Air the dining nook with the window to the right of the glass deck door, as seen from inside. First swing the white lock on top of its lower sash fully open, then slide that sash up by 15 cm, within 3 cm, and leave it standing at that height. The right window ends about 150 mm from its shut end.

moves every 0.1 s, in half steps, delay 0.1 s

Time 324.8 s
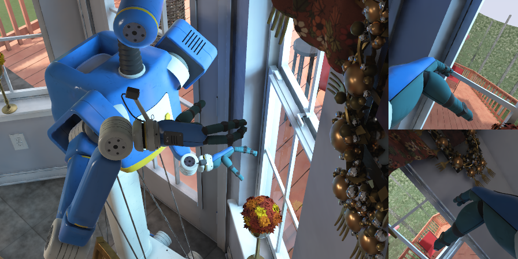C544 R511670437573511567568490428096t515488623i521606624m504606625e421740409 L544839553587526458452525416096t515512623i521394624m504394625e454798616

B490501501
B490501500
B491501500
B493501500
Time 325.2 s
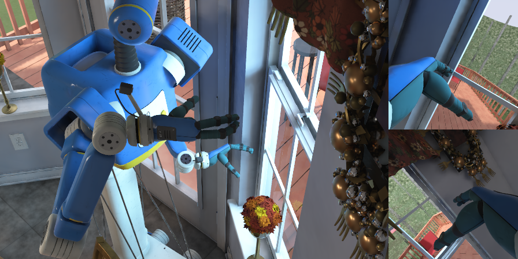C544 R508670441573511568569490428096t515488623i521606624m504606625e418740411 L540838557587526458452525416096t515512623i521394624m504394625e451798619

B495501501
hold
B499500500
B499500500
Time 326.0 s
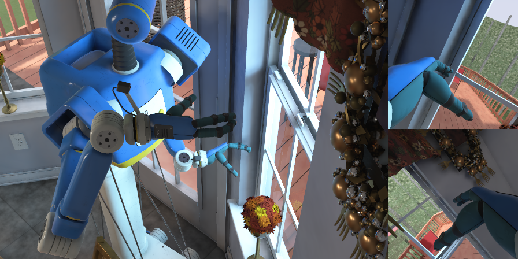C544 R506670442573511568569490428096t515488623i521606624m504606625e416740413 L538838558587526458452525416096t515512623i521394624m504394625e449798621

B495501500
B495500500
B495501501
B495501501
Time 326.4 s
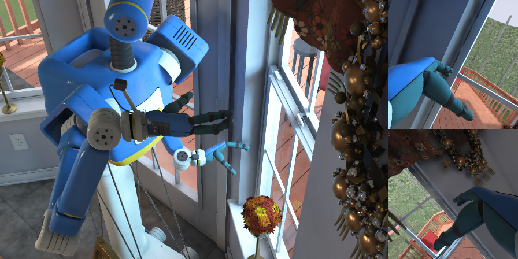C544 R505670444573511568569490428096t515488623i521606624m504606625e415740415 L537838560587526458452525416096t515512623i521394624m504394625e448798622

B496501500
B496500500
hold
B498500500
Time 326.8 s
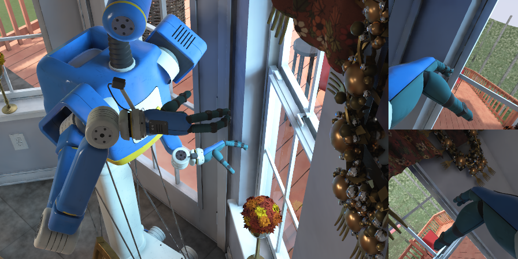C544 R504670445573511568569490428096t515488623i521606624m504606625e414740416 L536838562587526458452525416096t515512623i521394624m504394625e446798624

hold
hold
hold
hold
hold
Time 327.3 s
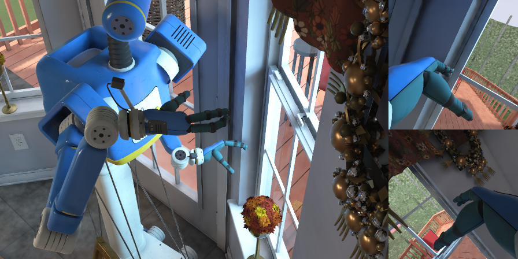C544 R503670445573511568569490428096t515488623i521606624m504606625e413740416 L535838562587526458452525416096t515512623i521394624m504394625e446798624

hold
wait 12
B499499500
B495491500
B489480500
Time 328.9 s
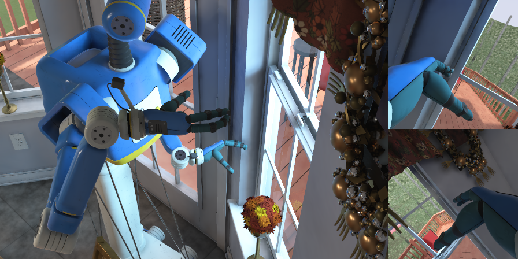C544 R503670445573511568569490428096t515488623i521606624m504606625e413740416 L535839562587526458452525416096t515512623i521394624m504394625e446798624

B486472500
B488477500
B492488500
B487497503
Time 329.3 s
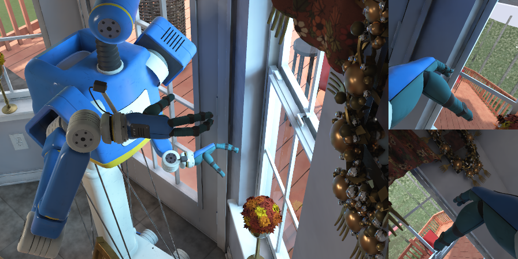C544 R492669441573511568569490428096t515488623i521606624m504606625e404741412 L525838557587525458452525416096t515512623i521394624m504394625e437798620

B475500508
B459500514
B448498517
B441496519
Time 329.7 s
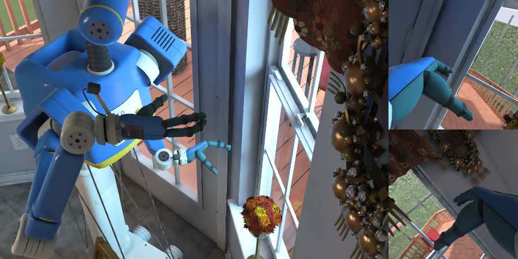C544 R490671448570512570571491430096t515488623i521606624m504606625e399740416 L518839565588527460454525415096t515512623i521394624m504394625e427798625

B442495518
B448496517
B461497513
B477498508
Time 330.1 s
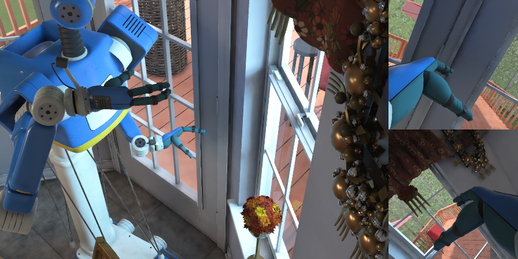C544 R469669467567511573574489434096t515488623i521606624m504606625e386740428 L493838584590525464459524412096t515512623i521394624m504394625e404798637

hold
hold
hold
hold
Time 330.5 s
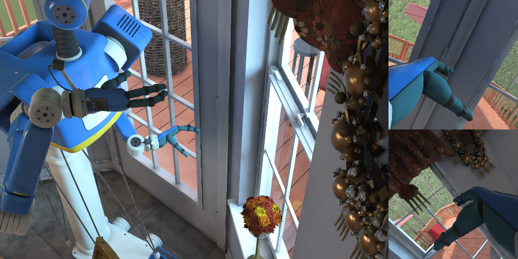C544 R470670466567511574575490434096t515488623i521606624m504606625e383740430 L492838585590526466459525412096t515512623i521394624m504394625e397798640

hold
hold
hold
hold
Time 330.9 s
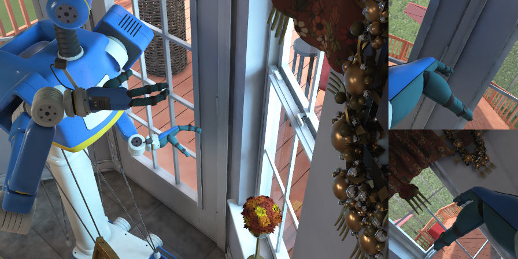C544 R470670467567511574575490434096t515488623i521606624m504606625e383740430 L492838586590525465459525412096t515512623i521394624m504394625e398798640

hold
hold
R505504511496500500500 L511484499503504496500t500499500
R510512517488498499500t500506501i500496501m500498500 L522468494507508492500t500494501i500504501m500502500
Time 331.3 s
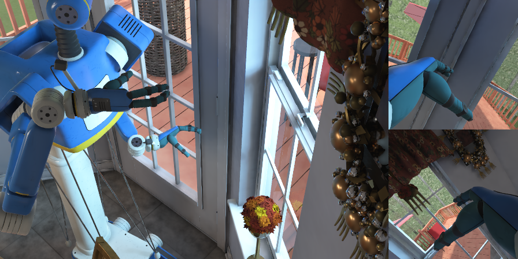C544 R470670467567511574575490434096t515488623i521606624m504606625e383740430 L492838585590526465459525412096t515512623i521394624m504394625e398798640

R524528524477496498500t500504501m500495500 L537446485514514487500t500496501m500505500
R535540528471496498500t500509502i500494502m500495500 L551432476517518483500t500489502i500505501m500504500
R543548531466496498500t500518503i500488502m500491500 L557422471519522480500t500480503i500510503m500507501
R545548530466496498500t500505500i500495500m500495500 L556422469519522480500t500495500i500505500m500505500
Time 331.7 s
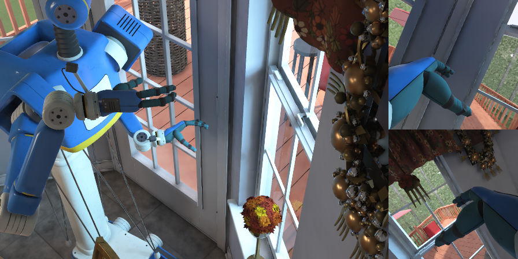C544 R475677471565523573576479438090t515495625i521600626m504601625e385742431 L500827581588521458453537420089t515503625i521400626m504398625e402799643

R543548531465496496500m500495500 L552422469519524480500i500502499m500504500
R540546530465496496500t500496498i500502498m500495500 L547424469519524480500t500505498i500504498m500504499e557502528
R538548529465496496500t500501499i500498499m500495500 L543426469519524480500t500499499i500501499m500505500e560500529
R540548528466496498500t500504500i500496500m500495500 L541428465519524480500t500496500i500504500m500505500e560500525
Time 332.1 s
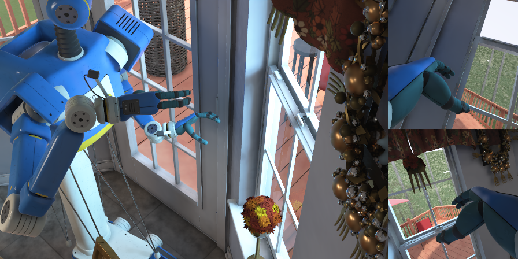C544 R484688476564538567577463448080t515500624i521595625m504594625e388744431 L511812574583516447448555435078t515499625i521407625m504404625e412800648

R543550526466494498500t500505500i500494500m500495500 L539430464519522480500t500495500i500505500m500505500e560500520
R546548523466494498500t500505500i500494500m500495500 L540428463521522479500t500495500m500505500
R550548521468496497500t500505500i500495500m500495500 L539428462521520479500t500496500i500505500m500505500
R553548524465496496500t500505500i500494500m500495500 L541426461524518480500t500496500i500505500m500505500
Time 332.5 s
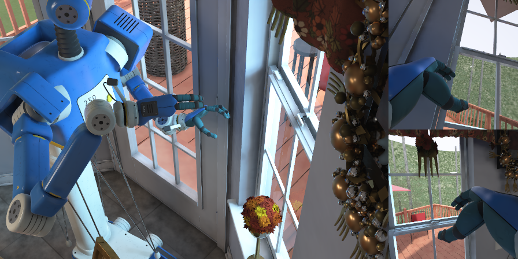C544 R493699480562552559578451461067t515505624i521588625m504588625e392746432 L519797565576513436448571452067t515494624i521412625m504411625e424800652

R557548527465496496500t500504500i500494500m500495500 L543424460526512479500t500496500i500505500m500505500
R561548527465496496500t500504500i500495500m500495500 L547422458527506478500t500496500i500505500m500505500
R569548525466496498500t500504500i500495500m500495500 L548422460527498478500t500496500i500505500m500505500
R574546527468496497500t500504500i500495500m500495500 L548424462528490480500t500496500i500505500m500505500e551522454
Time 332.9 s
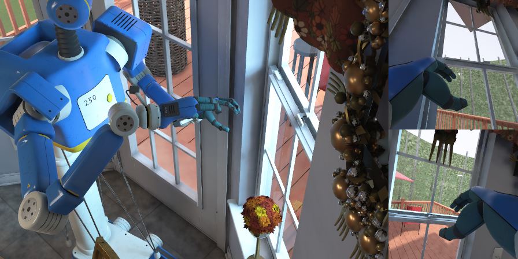C544 R506710484562563546577441477056t515510624i521581625m504581625e400746434 L528782557574515434456585470056t515489624i521418625m504417625e436801651

R578544525470496497500t500504500i500497500 L546430467527484483500t500496500i500504500m500505500
R583540525470496497500t500504500i500498500 L545432473524478485500t500496500
R583536527472496497500t500505500i500496500m500498500e570500531 L539438480522474485500t500494500i500504500
R584530529477498498500t500511499i500492499m500496499 L534442484521470488500t500498500i500501500
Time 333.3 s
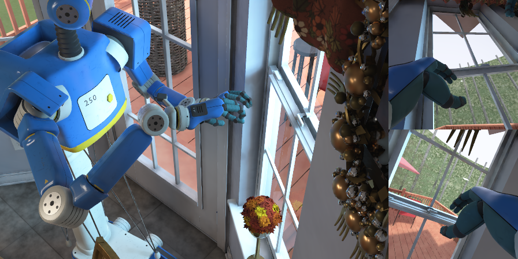C544 R523720489562571533577437493047t515515624i521577625m504577625e412746438 L539769550583517446469593482047t515485624i521423625m504422625e446806640

R586528528479498499500t500502500i500498500m500499500 L532442487519468489500i500499500
R585524526479498499500t500498500i500503500m500501500 L528442489517468490500
R587524526479498499500 L524442491516470488500i500499500
R588524527480498496500 L524440489518470487500
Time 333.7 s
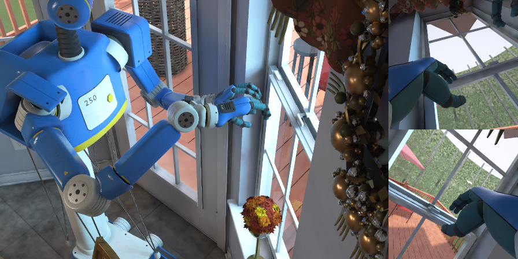C544 R541726494562575523577436504042t515519624i521575625m504576625e426744445 L546757549593516468480597489045t515483624i521423625m504423625e455808628

R583522525480498496500 L521440488518470487500
R578520525483498497500 L517440490517470490500
R559512517488500499500 L512450492512476492500
R536508512491500500500 L506462495508482494500
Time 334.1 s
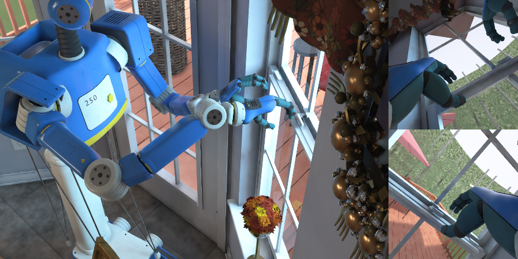C544 R559732499563577515575436514044t515517624i521577625m504577625e438740455 L551746547599511489489599498045t515483624i521423625m504423625e464807617

R513500505495500498500 L499478498505490496500
R501496502 L495490498
hold
hold
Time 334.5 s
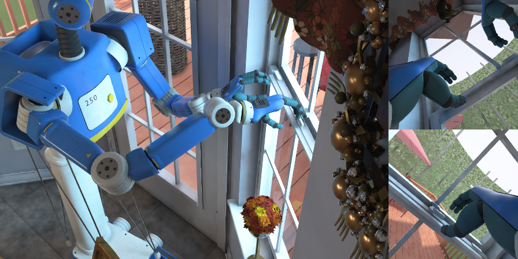C544 R562732500563577512575436516045t515517624i521577625m504577625e442738458 L552742547600509496491600500045t515483624i521423625m504423625e468807612

hold
hold
hold
R493494499 L496496500
L494494501
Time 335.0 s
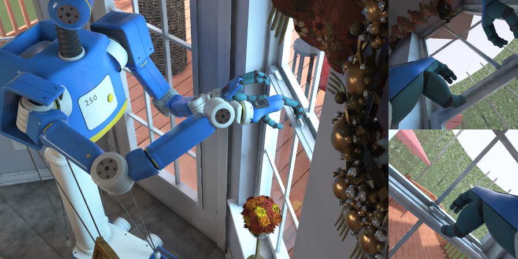C544 R562733500563577513575436515045t515517624i521577625m504577625e442738459 L552743547600509496491600500045t515483624i521423625m504423625e468807612

hold
hold
hold
R508502503
R522508505
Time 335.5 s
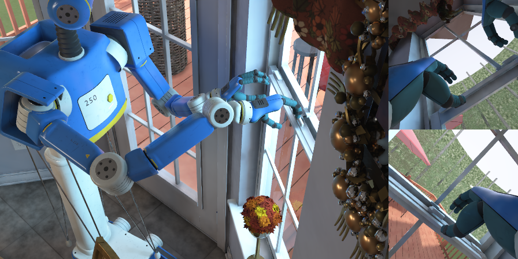C544 R562732500563577513575436515045t515517624i521577625m504577625e441738458 L552742547600509496491600500045t515483624i521423625m504423625e467807612

R535516508e522478523
R542524509e523474527
R532528507e516478519
R516534506e510490511
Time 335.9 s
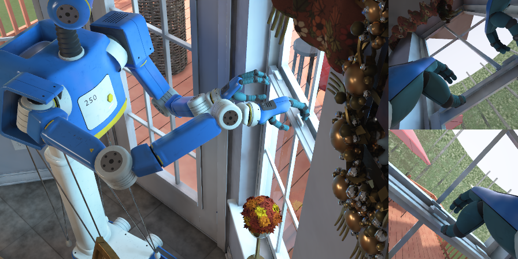C544 R569736501563577513575436515045t515517624i521577625m504577625e445735462 L552742547600509496491600500045t515483624i521423625m504423625e467806612

R502532499
R492528497
R479516497
R463504497
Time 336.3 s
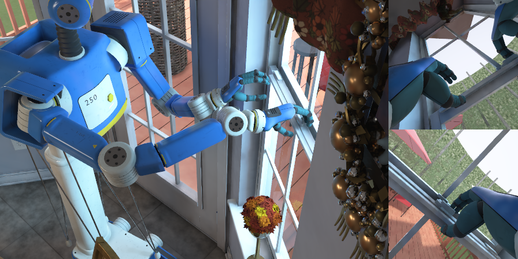C544 R571743501563577512575436515045t515517624i521577625m504577625e445735463 L552742547600509496491600500045t515483624i521423625m504423625e467806612

R454496501
R449494508i500494500
R444490522502498499500i500489500
R444490535i501486500
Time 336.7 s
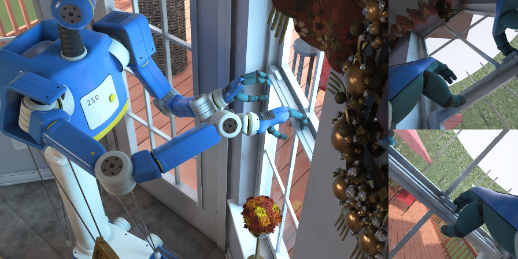C544 R567745501562577512576436515050t515517624i520587625m504578625e441739458 L554743547599509496491600500045t515483624i521423625m504423625e467806612

R451490547i501483499
R465490556i502482499
R480492560i502481498
R487492561i502481498
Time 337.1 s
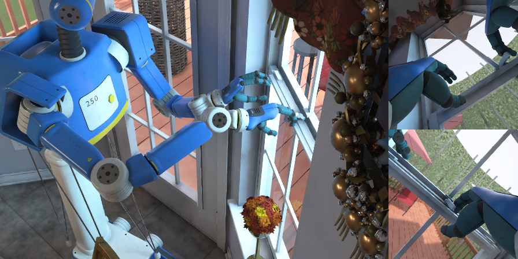C544 R560744506562577512576436513049t515517624i519584625m504577625e440742457 L552743546600509496491600500045t515483624i521423625m504423625e467806612

R490494560i503483498
R491496557
R492496548i504488498
hold
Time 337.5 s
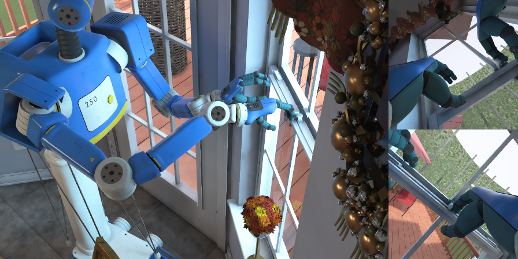C544 R560744510563577512576436512044t515517624i517575625m504577625e442743461 L552742545600509496491600501045t515483624i521423625m504423625e467806612

hold
Ri505490499
Ri506491499
R489498538496490497500i506492499 L500496518
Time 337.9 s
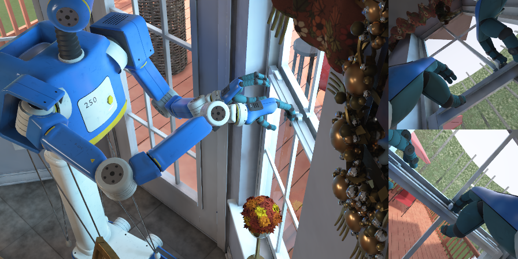C544 R561744510563577512576436511043t515517624i517574625m504577625e443743461 L552742545600509496491600501045t515483624i521423625m504423625e467806613

R490498522498490492500i506492499 L502496519
R491498504500488485500i506493499 L505494520
R493498481502488477500i506494499 L508494518
R497498466505488469500i504498500 L512496512500500500500
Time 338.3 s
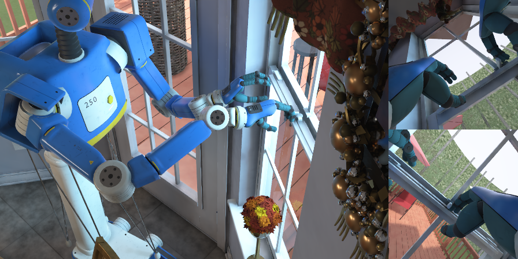C544 R561744509567573514572432513042t515517624i522570624m504577625e441745459 L553742546600509496491600500045t515483624i521423625m504423625e468806613

R501498460508490465500i502501501 L514498507
R506500460510492464500i497507501 L515498500
R509500463512492464500i496508501 L519498498
R510500469511492462500 L518498500
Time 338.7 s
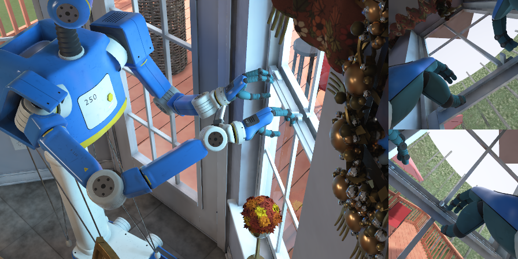C544 R561743503580556523554417513042t515517624i525570625m504577625e435756457 L556742548600509496491600500045t515483624i521423625m504423625e469805613

R510500475511492462500i498503500 L515498504
R517498485511492462500e518520534 L511496506
R525498493511492462500e536496539 L514496507
R531498495510494464500e544480543 L515498504
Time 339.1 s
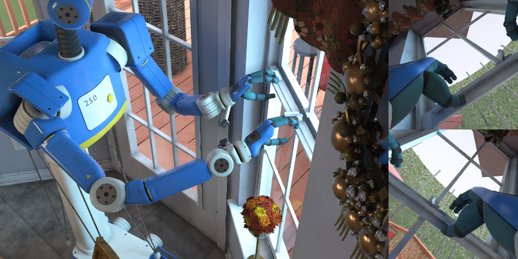C544 R565743497590531531530405509045t515517624i521576625m504577625e436764463 L559742548600509496491600500045t515483624i521423625m504423625e471805613

R530500497508494470500e548474550 L514498502
R522492499506496480500 L510490502
R510478502504498489500 L506478504
R504464503 L506464504
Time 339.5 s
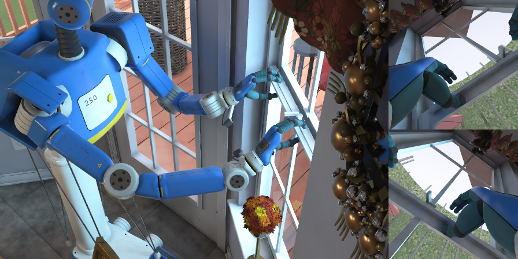C544 R571742496593510536509401503046t516516624i521577625m504577625e444760471 L562742548599509496491600500047t515485624i521423625m504423625e473804613

R504452503 L505454502
R504440503 L505442502t499494500
R500428504t498511500 L502430504t500487500
R496414506t497520500 L498418505500500496500t501477500
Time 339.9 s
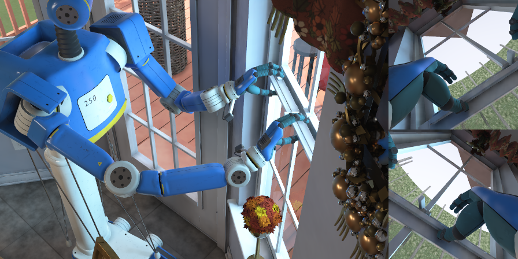C544 R572736496593510536510400503061t517501624i521577625m504577625e445758471 L563736548599511496489599501063t514501624i521423625m504423625e477802610

R493394510t495529499 L495398509t502468500
R490374511t493539499 L492380511t502456500
R489368514500498491500t493544498 L490376511t503449498
R489372514t493549496 L492380511t503444496
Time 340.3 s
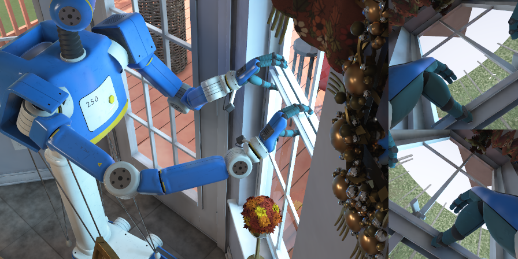C544 R573726495593512536512401503072t521489623i521577625m504577625e444753467 L564725547599513496487599502077t514515622i521423625m504423625e484798608

R490374511t492553494 L492380511t503443494
R490376511t492553492 L493382510t503444493
R492380511t492552491 L493384510t504446491
R493392510t492552490 L493396510t504447490
